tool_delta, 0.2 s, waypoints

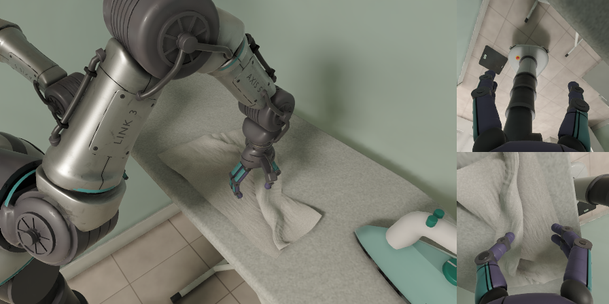R 17 462 427, -12 99 -2, -94 -12 -32, 44, tips 0 -28 96, 8 27 97, -8 28 97. L -276 477 503, 0 100 0, 94 0 -35, 83, tips 0 50 96, 8 -49 97, -8 -49 97. Camera 1404, -4 66 75, 100 6 0

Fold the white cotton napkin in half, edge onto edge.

R408458497501499501499t500500500i500500500m500501500 L501501499
